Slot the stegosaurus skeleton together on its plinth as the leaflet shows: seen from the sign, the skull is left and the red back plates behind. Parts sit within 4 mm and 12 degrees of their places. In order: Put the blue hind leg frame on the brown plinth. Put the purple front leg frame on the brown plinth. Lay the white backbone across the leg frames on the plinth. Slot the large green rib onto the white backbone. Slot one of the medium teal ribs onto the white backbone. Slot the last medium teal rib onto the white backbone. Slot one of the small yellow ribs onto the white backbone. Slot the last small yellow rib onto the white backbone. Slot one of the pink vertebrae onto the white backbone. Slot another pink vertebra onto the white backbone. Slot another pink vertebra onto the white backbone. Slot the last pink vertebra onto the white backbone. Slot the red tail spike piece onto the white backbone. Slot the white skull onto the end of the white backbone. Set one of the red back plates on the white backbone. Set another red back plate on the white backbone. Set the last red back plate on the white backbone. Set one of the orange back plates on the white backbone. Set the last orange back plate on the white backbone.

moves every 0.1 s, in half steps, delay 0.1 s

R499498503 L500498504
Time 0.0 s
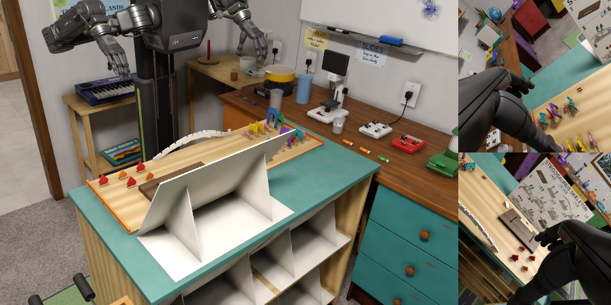C531 R416605546500600500574500433080t513490603i518589604m503590605r489590602l476588586e347595603 L525595574500600500426500567081t513510603i518411604m503410605r489410602l476412586e527541663

B501498499
B502492498
B504484497
B506475495
R496502497 L495500496 B508468492
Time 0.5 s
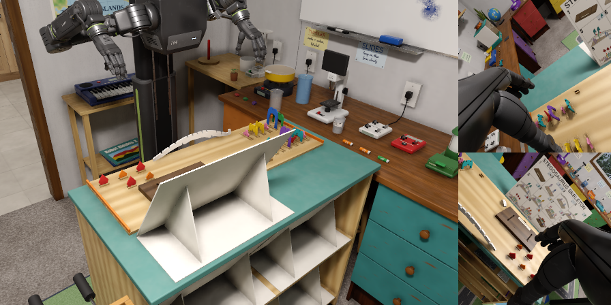C531 R412605541500600500574500432080t513490603i518589604m503590605r489590602l476588586e343595598 L521595568500600500426500567081t513510603i518411604m503410605r489410602l476412586e524541656

B509461491
B511455490
B512451489
B513447487
B513443486
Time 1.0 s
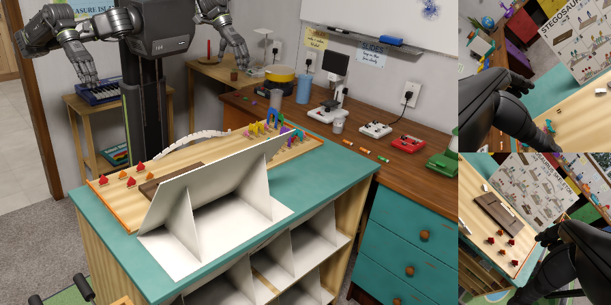C531 R396605522500600500571500430080t513490603i518589604m503590605r489590602l476588586e331595584 L506595544500600500429500570081t513510603i518411604m503410605r489410602l476412586e513541636

B514442486
B514441487
B514441486
B513443487
B513447487
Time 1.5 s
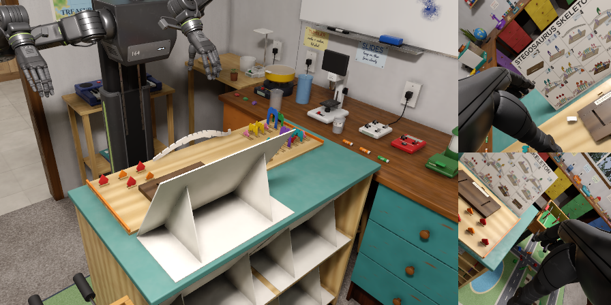C531 R369604495500600500567500426080t513490603i518589604m503590605r489590602l476588586e306595556 L480594511500600500433500574081t513510603i518411604m503410605r489410602l476412586e491542598

B512451489
B511456490
B509462491
B507469493
B506477495
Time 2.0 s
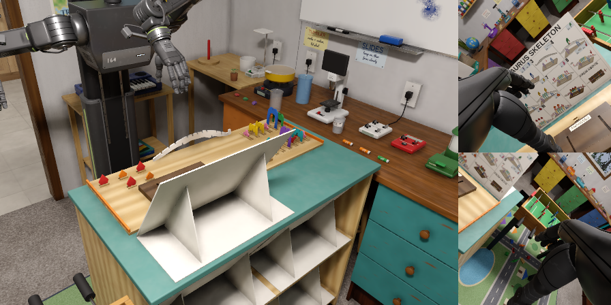C531 R350605476500600500564500424080t513490603i518589604m503590605r489590602l476588586e290595541 L462595489500600500435500576081t513510603i518411604m503410605r489410602l476412586e476542575

B504485496
B502492498
hold
hold
hold
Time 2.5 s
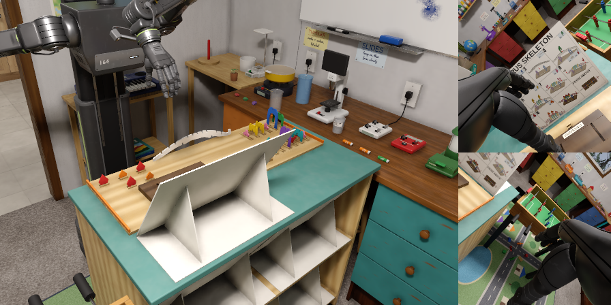C531 R347604473500600500564500423080t513490603i518589604m503590605r489590602l476588586e287595538 L459595485500600500436500577081t513510603i518411604m503410605r489410602l476412586e474542571

hold
hold
R500504496
R504504498502500499500
R509510495503500496500e502510499
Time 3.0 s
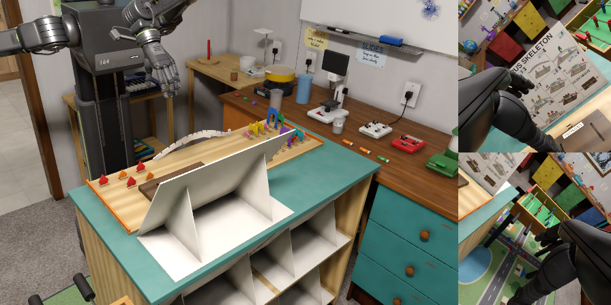C531 R347605473500600500564500423080t513490603i518589604m503590605r489590602l476588586e287595538 L459595485500600500436500577081t513510603i518411604m503410605r489410602l476412586e473542571

R517516493503500494500e506518494
R522520490504500491500e509524491
R531526490507498487500e513530486 L500502496
R540530490509498486500e514534483
R552532490509496484500e521538475
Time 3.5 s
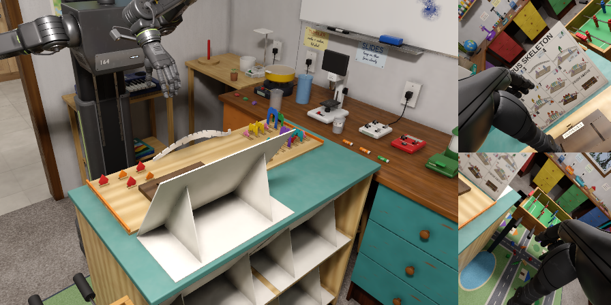C531 R351608472506600503564499423080t513490603i518589604m503590605r489590602l476588586e289598536 L459595485500600500436500577081t513510603i518411604m503410605r489410602l476412586e473542571

R562534489511496483500e525542471
R572534491510494481500e531542465
R582534492512492480500e537544459
R592532493512490480500e540542456
R603528497511490483500e546540450
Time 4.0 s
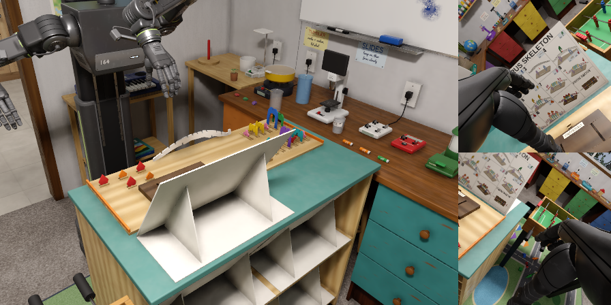C531 R366614471517598511567496426080t513490603i518589604m503590605r489590602l476588586e294605529 L459595485500600500436500577081t513510603i518411604m503410605r489410602l476412586e473542571

R609524500511488483500e550534446
R616520503510486485500e555530443
R620516508509486486500e559524441
R620512512508484489500e562512437
R620508515505484493500e562502437
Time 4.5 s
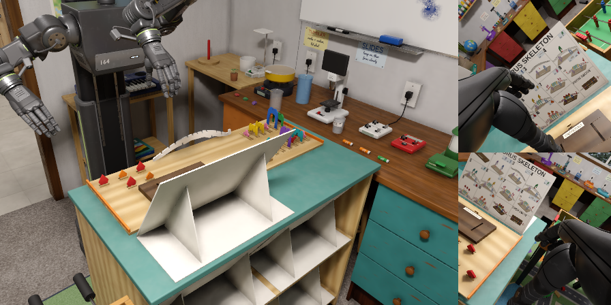C531 R389618472526595520573495432080t513490603i518589604m503590605r489590602l476588586e304611517 L459595485500600500436500577081t513510603i518411604m503410605r489410602l476412586e473542571

R614504518503484496500e562492437
R608502519502486499500e560482438
R599502519498488501500e557472442
R588502516496490505500e550458446
R576504511493492508500e546450450
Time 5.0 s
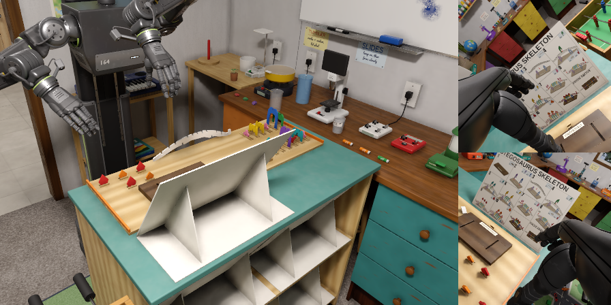C531 R411619476523594524580496440080t513490603i518589604m503590605r489590602l476588586e316609504 L459595485500600500436500577081t513510603i518411604m503410605r489410602l476412586e473542571

R563506507491496509500e538442457
R550508500491500512500e534440461
R536508492491502512500e524436469
R523510483489506513500e522436474
R512510475489508513500e516432480
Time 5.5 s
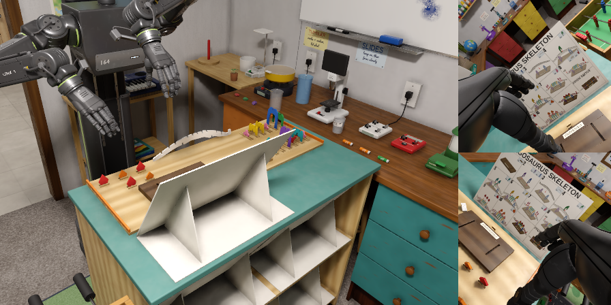C531 R423620476514597518581499441080t513490603i518589604m503590605r489590602l476588586e325596494 L459595485500600500436500577081t513510603i518411604m503410605r489410602l476412586e473542571

R500510470487510514500e510434485
R493508465486512512500e506436490
R484508461488514511500e500444496
R478508460488516511500e497446499 Le503492505
R473508458490516510500e494450501 Le501492506
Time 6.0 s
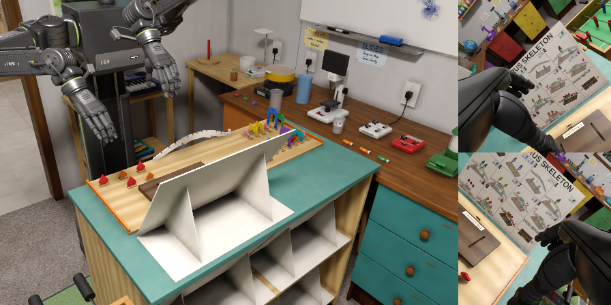C531 R422621470507599510576501436080t513490603i518589604m503590605r489590602l476588586e326586492 L459595485500600500436500577081t513510603i518411604m503410605r489410602l476412586e473542571

R470506457491516509500e491456505
R469506460492516507500e494462506
R468504463492514507500e492466507
R470504466494512506500e494474506
R475502470494512506500e494474506
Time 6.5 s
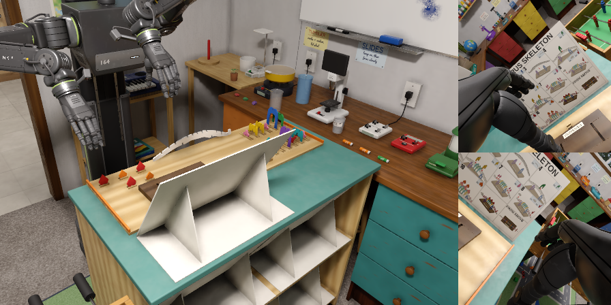C531 R415622462502600503568501427080t513490603i518589604m503590605r489590602l476588586e324576493 L459595485500600500436500577081t513510603i518411604m503410605r489410602l476412586e473541571

R477504474495510503500e494480506
R481504478496508502500e496482505
R487504484498506501500
R492502489
hold
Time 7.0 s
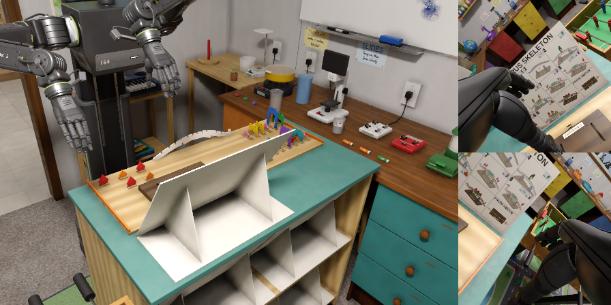C531 R411622459500600500564500423080t513490603i518589604m503590605r489590602l476588586e323573494 L459595485500600500436500577081t513510603i518411604m503410605r489410602l476412586e473541571

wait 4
R500504496
R500506496
hold
hold
R500504496
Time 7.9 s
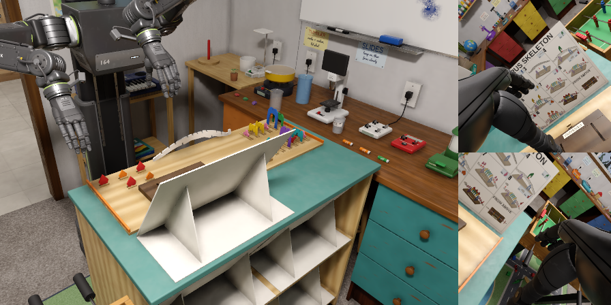C531 R411622458500600500564500423080t513490603i518589604m503590605r489590602l476588586e322573494 L459595485500600500436500577081t513510603i518411604m503410605r489410602l476412586e473541571

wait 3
Li499500500m500508500r500503501
Li497500500m500529494r500520500l501510505
Li496500500m501546476r501549484l504536503
Li496500500m502541464r502550462l506553484
Lm502522468r502531458l504541461
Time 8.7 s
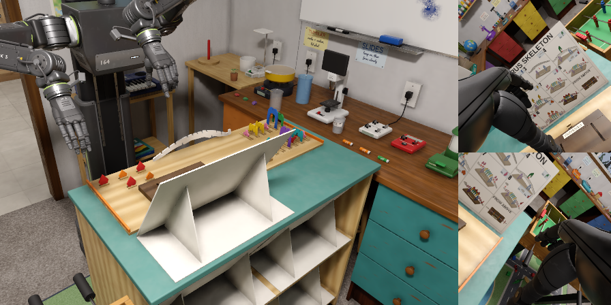C531 R411622458500600500564500423080t513490603i518589604m503590605r489590602l476588586e323573494 L459595485500600500436500577064t513510603i514411604m504457582r490459585l480451588e473541571

Ll501517465
Lm500502494l500500482
Lm500500496r500500495l501499494
L503502501t500497501i500502501r500499496l501500497
L516504516t500493502i500507502
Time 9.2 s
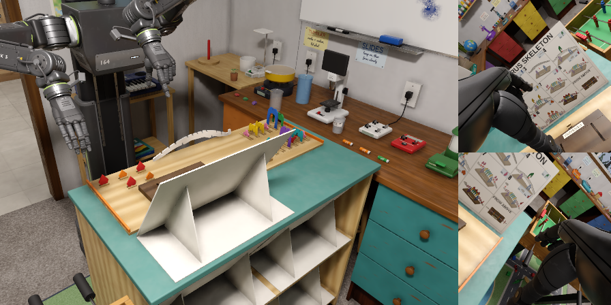C531 R411622458500600500564500423080t513490603i518589604m503590605r489590602l476588586e323573494 L459595485500600500436500577059t513510603i513413604m505464563r492467556l482467551e473541571

L534508538t499500500i500501500l500500499
L558518564t500499500i500499500
L573530584
L580540598
L582546601e583494598
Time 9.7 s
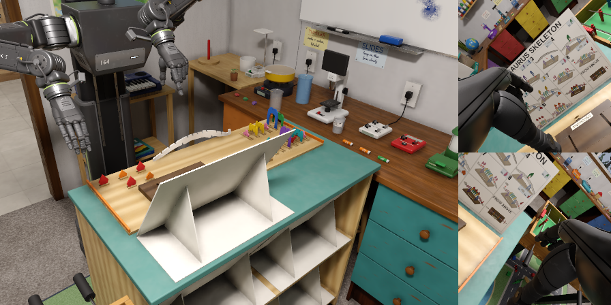C531 R411622458500600500564500423080t513490603i518589604m503590605r489590602l476588586e323573494 L469598495500600499436501577055t513507604i513414605m505463563r492466555l482467550e482539579

L583548603e578498601
L583550603e572506604
L583552603e569514606
L585552602e563522609
L585552602e562534614
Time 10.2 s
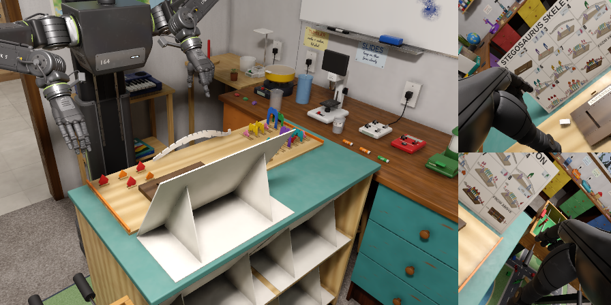C531 R411622458500600500564500423080t513490603i518589604m503590605r489590602l476588586e322573494 L486607517500600499436501577055t513507604i513414605m505463563r492466555l482467550e498539598

L582552601e565556620
L582554601e565578629
L582554601e557592631
L584556600e544598636
L582556601
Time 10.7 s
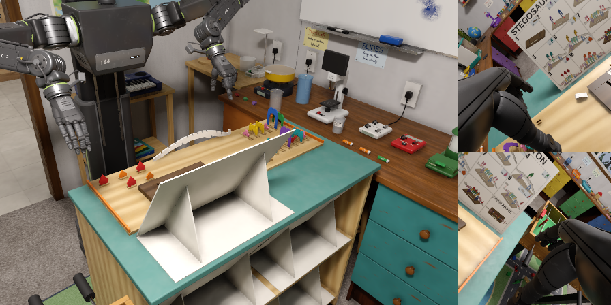C531 R411622458500600500564500423080t513490603i518589604m503590605r489590602l476588586e322573494 L504617537500600499436500577055t513507604i513414605m505463563r492466555l482467550e511551621

L582556601e511588633
L582554601e497586633
L581556599
L582558601
L584558600
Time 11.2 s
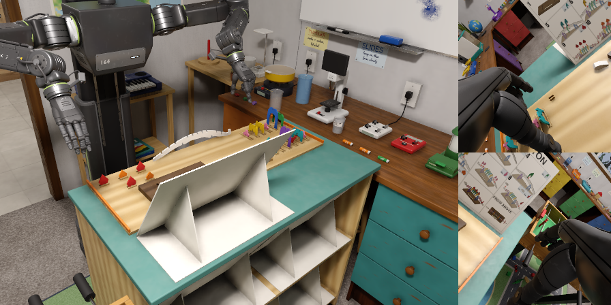C531 R411622458500600500564500423080t513490603i518589604m503590605r489590602l476588586e322573494 L521628558500600500436500577055t513507604i513414605m505463563r492466555l482467550e514568647

L584558600
L581558599
L581558599
L581560599
L581560599
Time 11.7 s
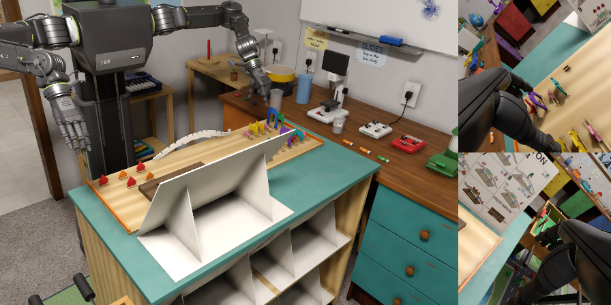C531 R411622458500600500564500423080t513490603i518589604m503590605r489590602l476588586e322573494 L540641580500600500436500577055t513507604i513414605m505463563r492466555l482467550e506581668

L580562598
L575560592
L562556576
L546546555
L528530530
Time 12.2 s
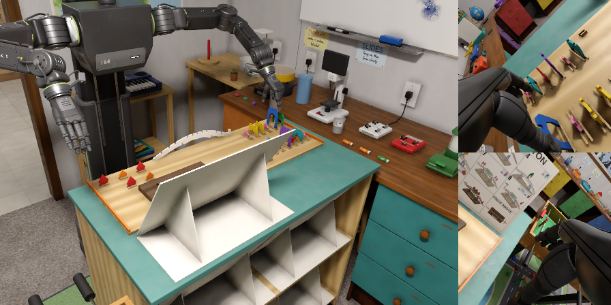C531 R411622458500600500564500423080t513490603i518589604m503590605r489590602l476588586e322573494 L553651597499600500436500577055t513507604i513414605m505463563r492466555l482467550e502584674

hold
hold
hold
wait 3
L497502495
L496502493
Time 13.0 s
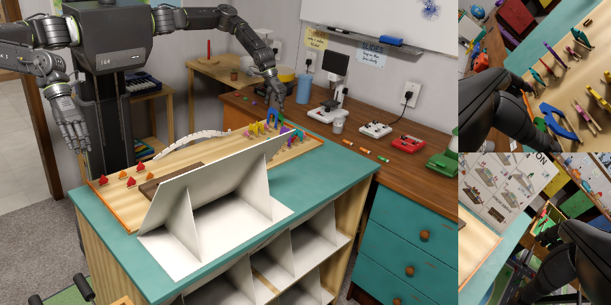C531 R411622458500600500564500423080t513490603i518589604m503590605r489590602l476588586e322573494 L556654600500600500436500577055t513507604i513414605m505463563r492466555l482467550e502584674

hold
hold
hold
hold
L499516498t500493500i500506500
L498530501t500487500i500512500
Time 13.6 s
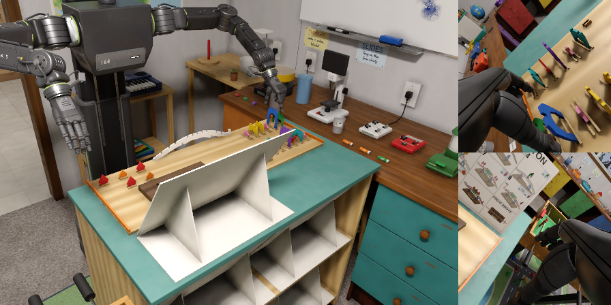C531 R411622458500600500564500423080t513490603i518589604m503590605r489590602l476588586e322573494 L555654599500600500436500577055t513507604i513414605m505463563r492466555l482467550e502584674

L498536501t500487500i500512500
L497532499t500489500i500511500
L499520498t500494500i500506500m500500499l500500499
L498512496t500498500i500502500l501500500
Lt500496500i500503500
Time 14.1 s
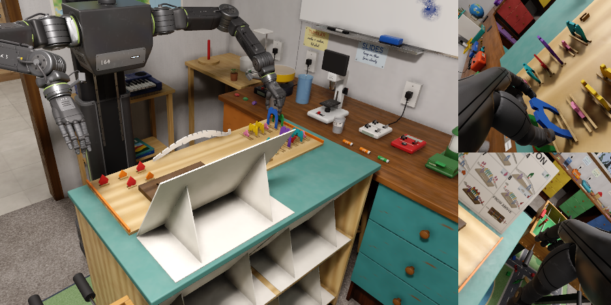C531 R411622458500600500564500423080t513490603i518589604m503590605r489590602l476588586e322573494 L555660600500600500436500577033t513492604i513429605m505463562r492466555l482467550e503584673

L498504496t500493500i500507500m500500498r500500498l500500498
Lm500500497l500500498
Lr500500497l500500498
Li501506500m500500497l500500498
Lr500500498
L500496496m500500498r500499498l500499498
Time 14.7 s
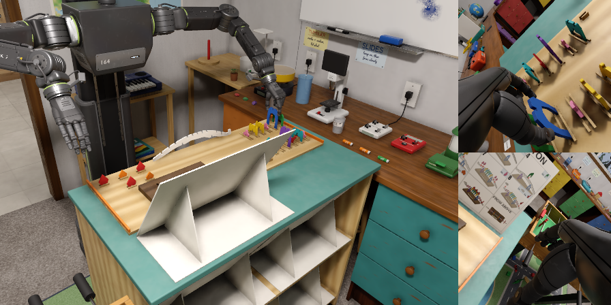C531 R411622458500600500564500423080t513490603i518589604m503590605r489590602l476588586e322573494 L555660600500600500436500577032t513491605i512430605m505463558r492466552l482467547e503584673

L498488496
L493464488
L484442475
L465430448
L446434422
